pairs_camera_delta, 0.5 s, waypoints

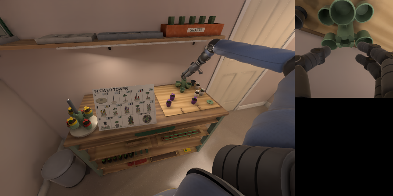R 392 -220 1026, -25 42 87, -84 35 -41, 56, tips 0 -40 176, 15 38 178, -15 38 178. Base. Head -25 39. Camera 648, 0 -77 -64

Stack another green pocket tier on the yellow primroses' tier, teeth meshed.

position x=-2 y=+7 z=+7 rotation rx=+0.1 ry=+0.1 rz=+0.0 grip=-1 thumb thumb_x=+0 thumb_y=-1 thumb_z=+0 index index_x=+0 index_y=-1 index_z=+0 middle middle_x=+0 middle_y=-1 middle_z=+0 | head pan=+0.1 tilt=+0.0
